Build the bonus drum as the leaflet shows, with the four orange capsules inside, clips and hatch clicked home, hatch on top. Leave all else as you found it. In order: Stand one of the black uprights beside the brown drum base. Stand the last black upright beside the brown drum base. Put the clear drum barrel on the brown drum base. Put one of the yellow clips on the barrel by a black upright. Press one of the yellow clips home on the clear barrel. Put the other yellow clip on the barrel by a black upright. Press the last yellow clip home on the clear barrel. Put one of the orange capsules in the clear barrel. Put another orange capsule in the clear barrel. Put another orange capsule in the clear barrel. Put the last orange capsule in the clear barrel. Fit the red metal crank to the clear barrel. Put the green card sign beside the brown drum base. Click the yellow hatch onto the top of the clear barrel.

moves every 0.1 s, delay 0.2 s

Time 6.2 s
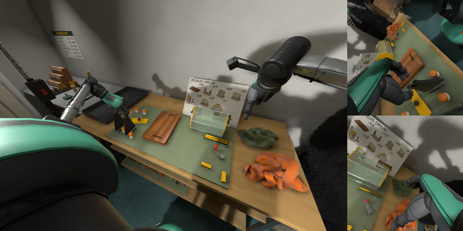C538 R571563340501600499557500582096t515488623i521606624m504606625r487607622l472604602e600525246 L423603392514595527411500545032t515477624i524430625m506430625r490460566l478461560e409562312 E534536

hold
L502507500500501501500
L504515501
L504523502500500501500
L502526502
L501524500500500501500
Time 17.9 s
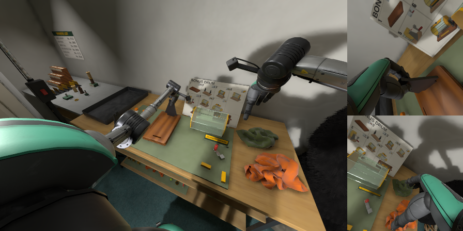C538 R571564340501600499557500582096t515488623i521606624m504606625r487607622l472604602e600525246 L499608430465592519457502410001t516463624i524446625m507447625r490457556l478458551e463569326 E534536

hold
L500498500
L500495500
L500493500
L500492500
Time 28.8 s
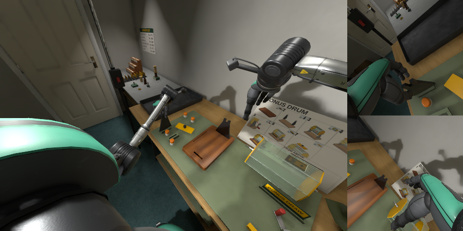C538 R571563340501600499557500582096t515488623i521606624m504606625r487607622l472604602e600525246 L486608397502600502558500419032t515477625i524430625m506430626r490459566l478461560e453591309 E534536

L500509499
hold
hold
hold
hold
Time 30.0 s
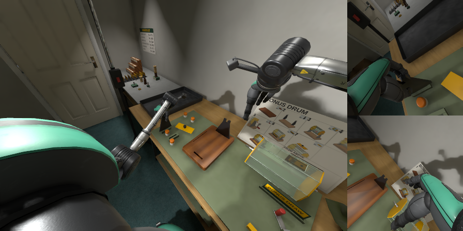C538 R571563340501600499557500582096t515488623i521606624m504606625r487607622l472604602e600525246 L487615397503600502559500419018t515469625i524436625m506437626r490459566l478461560e453593306 E534536

Lt500495500i500505500m500506500
Lt500495500i500505500m500506500
Lt500499500i500506500m500501500
Li500506500m500500499
Lt501489496i499504498m499506497
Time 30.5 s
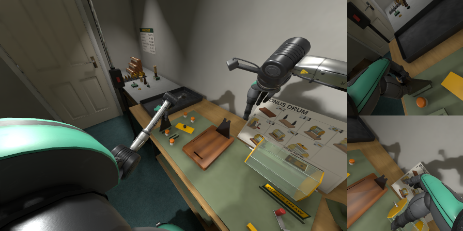C538 R571563340501600499557500582096t515488623i521606624m504606625r487607622l472604602e600525246 L487615397503600503559500419006t515464625i524444626m507444627r490459566l478461560e453593306 E534536

Lt503471488i497511495m499514493r500500498l501500498
Lt506458478i495517491m498520489r500500497l501500497
Lt507456474i495521489m498522487
Li495521489r500500497l501500497
Lr500500497
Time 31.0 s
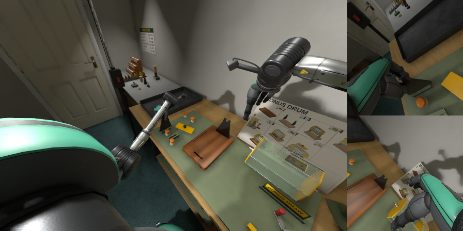C538 R571563340501600499557500582096t515488623i521606624m504606625r487607622l472604602e600525246 L486615397503600502559500419002t515462625i524445626m507445625r490459564l479461558e453593306 E534536

Lt507458475l500500498
Lr500500497l500500498
L500498500
L500489500t506458475r500499497l500499498
L501479499500501500500
L506473495500505500500
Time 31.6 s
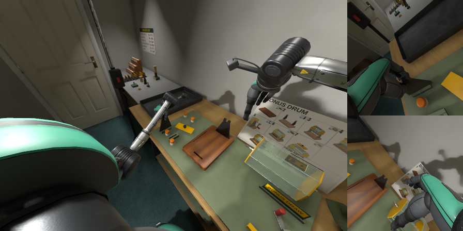C538 R571563340501600499557500582096t515488623i521606624m504606625r487607622l472604602e600525246 L486615397503600503559500419002t515462624i524446625m506445625r490460559l479461554e453593306 E534536

L511473488500509501500r500499498l500499498
L516482482500514501500e493502497
L520493477500517502500e490505492
L522500475499519502500m498523486r499499499l500499500
L522500475499519501500
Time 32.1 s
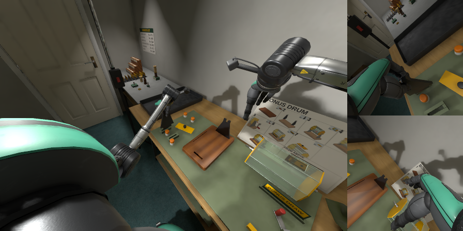C538 R571563340501600499557500582096t515488623i521606624m504606625r487607622l472604602e600525246 L490604392502600503549501413002t515462624i524446625m506445626r490458556l478459551e452592307 E534536

L521500476499519501500
L522500475500519502500
L522500475500519502500
L522500475500519501500
L522500475499519501500
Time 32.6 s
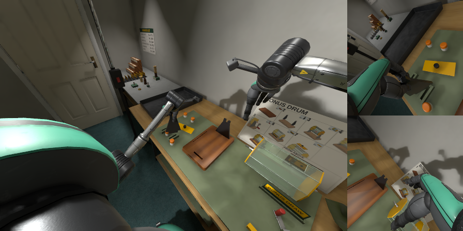C538 R571564340501600499557500582096t515488623i521606624m504606625r487607622l472604602e600525246 L501605379499600502516502401001t515462624i524446625m506445626r490458556l478458551e448596302 E534536

L522500475499519501500
L522500476499519501500
L522500476500519501500
L522501475500519501500
L522500475499519502500e496500500
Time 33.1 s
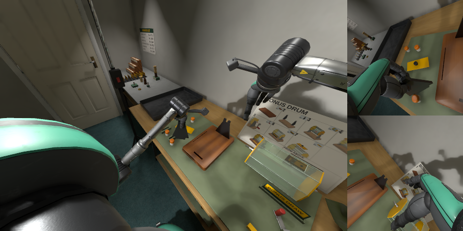C538 R571564340501600499557500582096t515488623i521606624m504606625r487607622l472604602e600525246 L512605366497600503482502402001t515462624i524446625m506445626r490458556l478458551e446598298 E534536

L522500475499519502500e497499502
L522500475500519501500
L522500475500519501500
L521500475499519501500
L521499476499519501500
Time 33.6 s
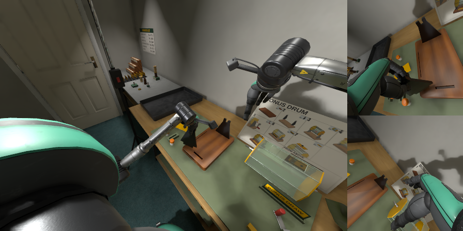C538 R571564340501600499557500582096t515488623i521606624m504606625r487607622l472604602e600525246 L523605354494600505452501412001t515462624i524446625m506445626r490458556l478458551e444598298 E534536

L519500477499517501500
L515500483500513501500
L510500488500509501500
L505499494
hold
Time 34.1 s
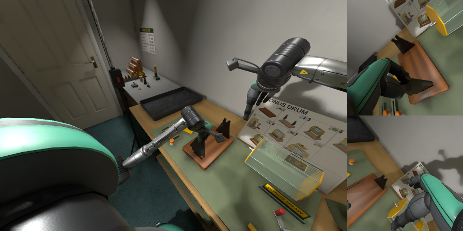C538 R571564340501600499557500582096t515488623i521606624m504606625r487607622l472604602e600525246 L533606340493600507425499433001t515462624i524446625m506445626r490458556l478458551e446598298 E534536

hold
hold
L500505499502501499500
L500509498503501498500
L499508498
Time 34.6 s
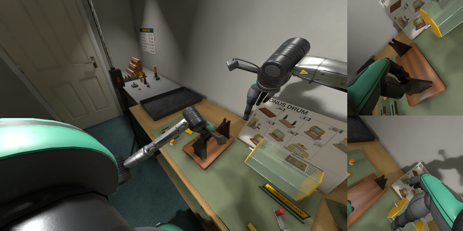C538 R571564340501600499557500582096t515488623i521606624m504606625r487607622l472604602e600525246 L535606339493599507423499436001t515462624i524446625m506445626r490458556l478458551e447598299 E534536

L499503499501500499500
L500499500501500500500
L500499500
hold
L499502500
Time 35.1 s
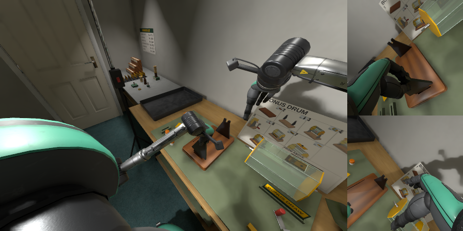C538 R571564340501600499557500582096t515488623i521606624m504606625r487607622l472604602e600525246 L535608339495599510422502437001t515462624i524446625m506445626r490458556l478458551e444598297 E534536

L499504500
L499505500500500499500
L500504499
L500503500499500499500
L499502501498500498500
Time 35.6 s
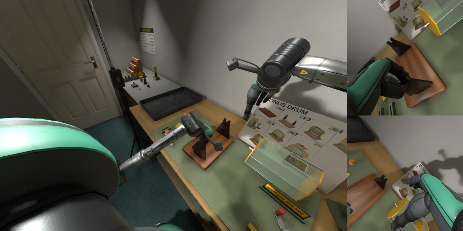C538 R571564340501600499557500582096t515488623i521606624m504606625r487607622l472604602e600525246 L534610339495599510422503437001t515462624i524446625m506445626r490458556l478458551e443599296 E534536

L498502502497500497500
L497503503497500497500
L497504503497500498500t506459476m498523485r500499500
L497504503498500498500
L498505503498500498500
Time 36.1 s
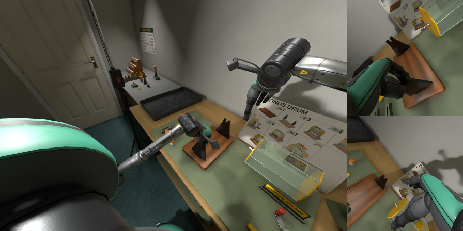C538 R571564340501600499557500582096t515488623i521606624m504606625r487607622l472604602e600525246 L534612339499600507422503437001t515462624i524446625m506445626r490458556l478458551e442599295 E534536

L498505502
L499505501499500499500
L499505501499500499500
L499504501
hold
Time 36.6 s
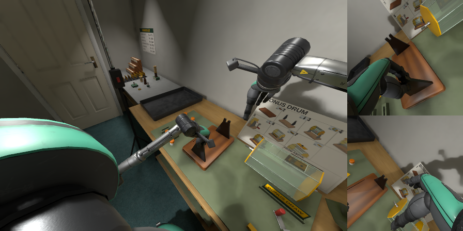C538 R571564340501600499557500582096t515488623i521606624m504606625r487607622l472604602e600525246 L533614341502600503422503437001t515462624i524446625m507446625r490457556l478458551e440599294 E534536

hold
hold
L500500501500500500500
hold
hold
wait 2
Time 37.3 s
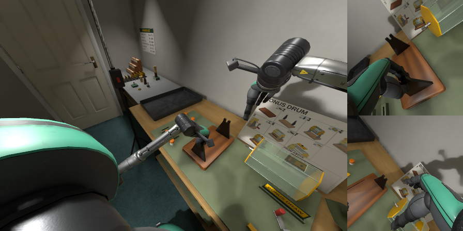C538 R571564340501600499557500582096t515488623i521606624m504606625r487607622l472604602e600525246 L533614341502600503422503437001t515462624i524446625m507446625r490457556l478458551e440599294 E534536

L500499500
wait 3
L500500500t503471487i496514494m498516491
Lt501493498i499503499m500504498
Lt500501500i500499500m499499500
Lt500501500i501499500m499499500
Lt500501500i500498500m499498500
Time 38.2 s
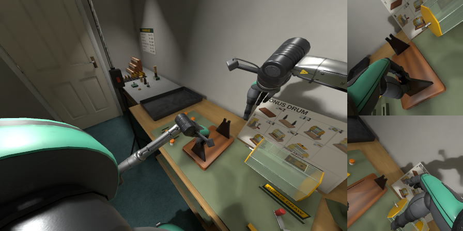C538 R571564340501600499557500582096t515488623i521606624m504606625r487607622l472604602e600525246 L533614341502600503422503437003t515463625i523445626m508445626r490457556l478458551e440599294 E534536

Lt500502500i500498500m500498500
Lt500506499i500494499m500493499r500501502l500501501
Lt500511499i500489499m500489499r500500504l501502505
Li500489500m500489500r500501504l500501503
Lt500506500r500503504l501501505
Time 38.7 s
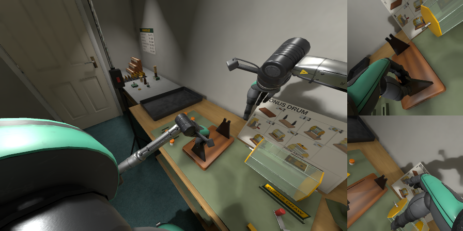C538 R571564340501600499557500582096t515488623i521606624m504606625r487607622l472604602e600525246 L533614341502600503422503437014t515468624i524440625m507439625r490457557l478459552e440599294 E534536

Lr500502504l501501504
Lr500501504
L500497500r500499503l500500502
L500491499r500500502l500500501
L499482500r500500502
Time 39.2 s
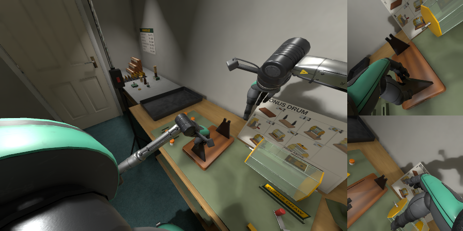C538 R571564340501600499557500582096t515488623i521606624m504606625r487607622l472604602e600525246 L533614341502600503422503437031t515476624i524431625m507430626r490460564l479461558e440599294 E534536

L498469501499501500500
L493461505499502500500
L480463513499504501500
L469469519499506501500
L462472522499507500500
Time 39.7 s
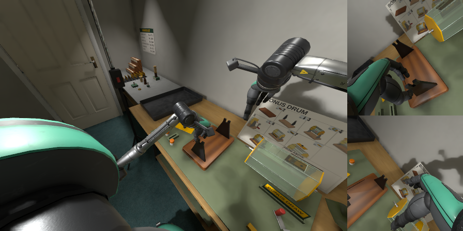C538 R571564340501600499557500582096t515488623i521606624m504606625r487607622l472604602e600525246 L531601342502600502421503439031t515476624i524431625m507430626r490460566l478461559e442597298 E534536

L461474522499508500500
L461475522499508500500
L462476522499507500500
L464477521499507501500
L468480518499506501500
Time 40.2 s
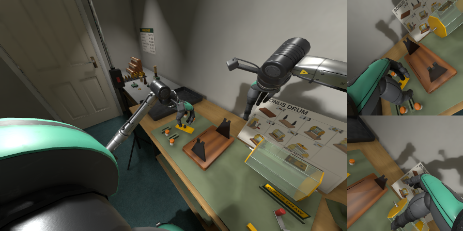C538 R571564340501600499557500582096t515488623i521606624m504606625r487607622l472604602e600525246 L513589352501600501414501449031t515476624i524431625m507430626r490460566l478461559e433590305 E534536

L476484514499505500500e495492506
L484490509
L493495504
hold
hold
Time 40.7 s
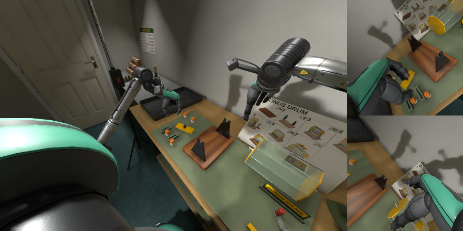C538 R571564340501600499557500582096t515488623i521606624m504606625r487607622l472604602e600525246 L498580361500600499410500457031t515476624i524431625m507430626r490460566l478461559e428585308 E534536

L500500500
hold
R498500500500500501500 L500500500500501500500
R495502499500501505500
R492504498500502509500
R488506498501504513500e503502497
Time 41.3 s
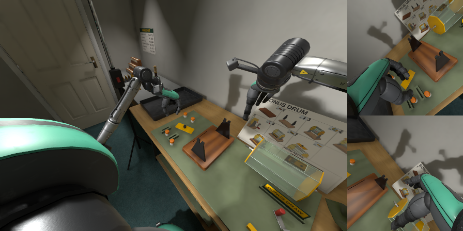C538 R570564340500600499557501582096t515488623i521606624m504606625r487607622l472604602e600525246 L498580361500600499409500458031t515476624i524431625m507430626r490460566l478461559e428585309 E534536

R483507497501505517500e504503496
R478506496500507522500e505505495
R474506495499508527500e505509496
R472502495498511531500e506509494
R470498494497513534500e507510492
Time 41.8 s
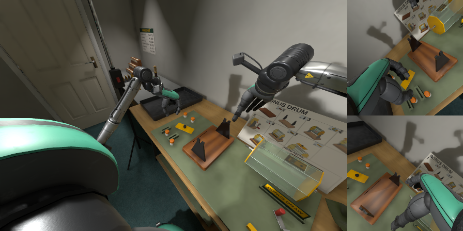C538 R560567339470595502562518577096t515488623i521606624m504606625r487607622l472604602e601527245 L498580361500600499409500458031t515476624i524431625m507430626r490460566l478461559e428584309 E534536

R468494493495515538500e508511491
R468488493493517542500e509512489
R470482494489520545500e509514488
R474474496486522548500e508514488
R480469497482523551500e508515487
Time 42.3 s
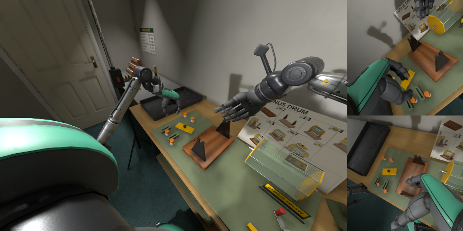C538 R544564336423563510555558560096t515488623i521606624m504606625r487607622l472604602e605532240 L498580361500600499409500458031t515476624i524431625m507430626r490460566l478461559e428584309 E534536

R488464499478524553500e509516484
R498461501474524555500e508516485
R508460503471524557500e508516483
R518462505467523559500e508516481
R528466507464521561500e507516481
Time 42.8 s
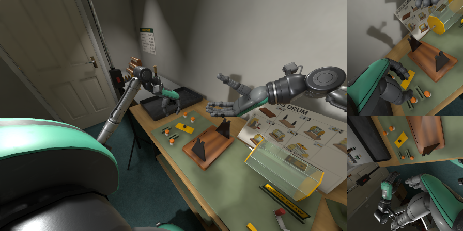C538 R535542337414481547487598514096t515488623i521606624m504606625r487607622l472604602e609540234 L498580361500600499409500458031t515476624i524431625m507430626r490460566l478461559e428584309 E534536

R537470508463519562500e507516480
R544475509463517563500e506516480
R550481508465515564500e505517480
R555486506467515564500e504517478
R558491503471515562500e502518479
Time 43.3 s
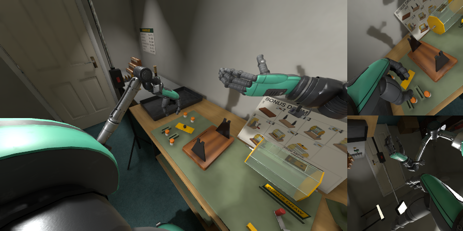C538 R554526343479464591405529489096t515488623i521606624m504606625r487607622l472604602e613547224 L498580361500600499409500458031t515476624i524431625m507430626r490460566l478461559e428584309 E534536

R559495500474515558500
R559501496477516553500
R556507490478516548500e498522481
R551513483478515541500e497522480
R542519476477513535500e496521480
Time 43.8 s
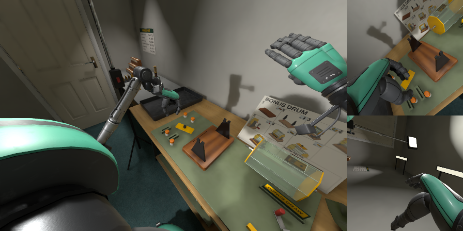C538 R586525343521514597430433525096t515488623i521606624m504606625r487607622l472604602e614555213 L498580361500600499409500458031t515476624i524431625m507430626r490460566l478461559e428585309 E534536

R532525470476510530500e495519480
R524529465475507526500e495516479
R517532461474504521500e496512478
R514534458474502517500e497508476
R515536455474501513500e498504475
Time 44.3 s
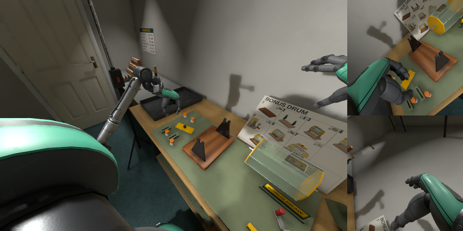C538 R604539327515563576482426565096t515488623i521606624m504606625r487607622l472604602e612565202 L498580361500600499409500458031t515476624i524431625m507430626r490460566l478461559e428585309 E534536

R517536453474502510500e499499474
R518535453475503507500e500495474
R520532453475503504500e501491475
R521529454476504502500e502489477
R521525457478504501500e502487479
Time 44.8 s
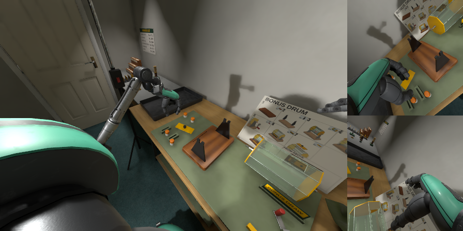C538 R611559302500591541499459591096t515488623i521606624m504606625r487607622l472604602e610566189 L498580361500600499409500458031t515476624i524431625m507430626r490460566l478461559e428585309 E534536

R519521462481504500500e501488482
R517515467484504499500e501487486
R513511473487503500500e500491489
R509506480490503500500
R505503487494502500500
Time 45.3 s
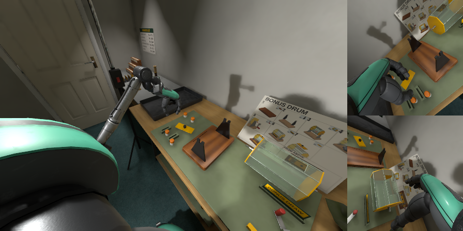C538 R620570281500600508506492600096t515488623i521606624m504606625r487607622l472604602e611560178 L498580361500600499409500458031t515476624i524431625m507430626r490460566l478461559e428584309 E534536

R502502494497500499500
hold
hold
hold
E488501
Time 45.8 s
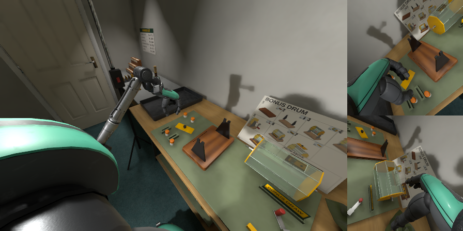C538 R622572276500600500508500600096t515488623i521606624m504606625r487607622l472604602e611558176 L498580361500600499409500458031t515476624i524431625m507430626r490460566l478461559e428585309 E534536

E462503
E427506
E396509
E377511
E377511
E394510
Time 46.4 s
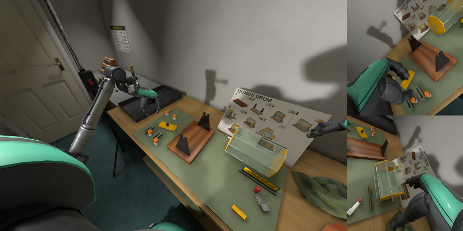C539 R608571303500600500484500599096t515488623i521606624m504606625r487607622l472604602e620557203 L468580358500600499422500438031t515476624i524431625m507430626r490460566l478461559e412584291 E520538

E428507
hold
hold
hold
hold
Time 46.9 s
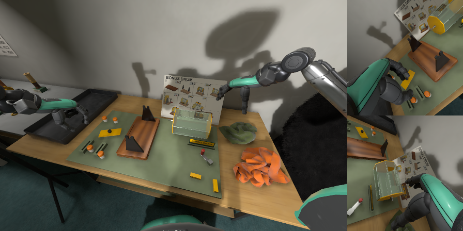C542 R559570347500600500439500579096t515488623i521606624m504606625r487607622l472604602e618556266 L410579328500600499461500408031t515476624i524431625m507430626r490460566l478461559e393583242 E492540

hold
hold
R497502505502503501500t500501500i500499500m500499500r500499500l500499500
R492505510504507502500t500506501i500494501m500493500r500493500l500495503
R487509515506511504500t500511501i500489501m500488500r500488500l500492504
R483511519508514505500t500515501i500486501m500488500r500488500
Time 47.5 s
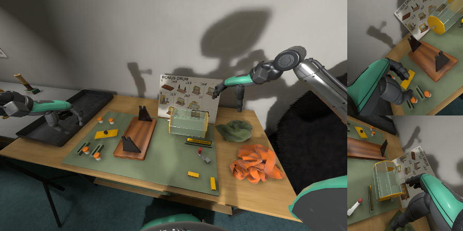C542 R556571349500600501438499579096t515488623i521605624m504606625r487607622l472604602e617557268 L408579326500600499463500407031t515476624i524431625m507430626r490460566l478461559e393583240 E491540

R481513522510515505500t500513500i500488500m500488500r500488500l501493503
R481514523510516505500t500504500i500499500m500499500r500494500l501494502
R480514523511517505500t501519500i500491500m500493500r500494500l500492503
R480514523511517504500t500503500i500496500m500496500r500497500
R480514523511516503500i500497500m500495500r500497500l500497501
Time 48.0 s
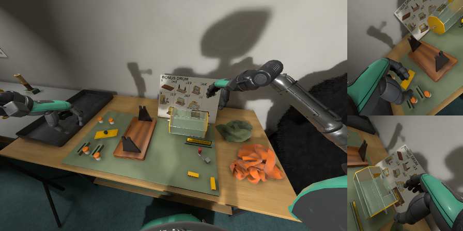C542 R549576358495599514457485589070t515505624i521589626m504591625r488590622l472595607e612564270 L408579326500600499463500407031t515476624i524431625m507430626r490460566l478461559e393583240 E491540

R480515523511516503500i500501500m500498500
R479515523512517502500
R479515523512517501500
R479514523512517501500
R479515523512516500500
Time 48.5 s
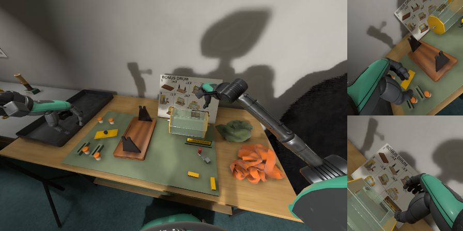C542 R537584372496593537488463592062t515508624i521586626m504586625r488586622l472588609e599577276 L408579326500600499463500407031t515476624i524431625m507430626r490460566l478461559e393583240 E491540

R480519522511516500500
R482522519510514500500
R488524512507509500500
R495522505
R500514501501502500500
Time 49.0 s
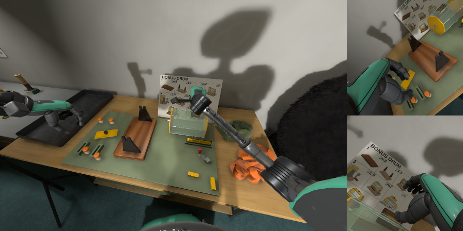C542 R528592384508584554513446583062t515508624i521586626m504586625r488586622l472588609e580588280 L408579326500600499463500407031t515476624i524431625m507430626r490460566l478461559e393583240 E491540

R501505500500501500500
R500500500
hold
hold
hold
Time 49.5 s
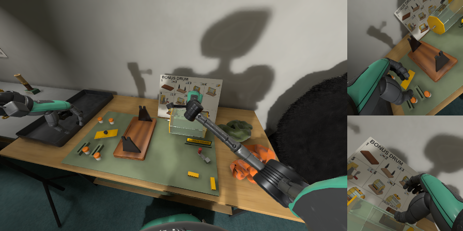C542 R526598386510583556516444581062t515508624i521586626m504586625r488586622l472588609e576590279 L408579326500600500463500407031t515476624i524431625m507430626r490460566l478461559e393583240 E491540

R500507498
R499515496500499500500
R498524496500499499500
R499528497
R499524499
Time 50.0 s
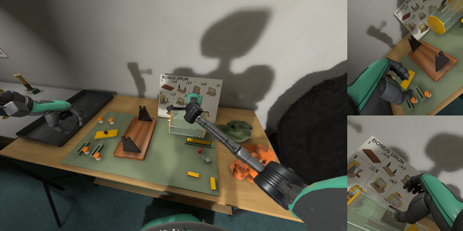C542 R526602385510583556516443581062t515508624i521586626m504586625r488586622l472588609e576591278 L408579326500600500463500407031t515476624i524431625m507430626r490460566l478461559e393583240 E491540

R500518499e502502497
R500510499
hold
hold
R500499500
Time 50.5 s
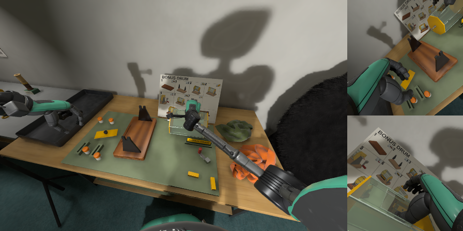C542 R526612384511583555515444581062t515509624i521586626m504586625r488586622l472588609e576593276 L408578326500600499463500407031t515476624i524431625m507430626r490460566l478461559e393583240 E491540

hold
hold
hold
R500498499t500499500
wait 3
R500501497
R499503495500499500500
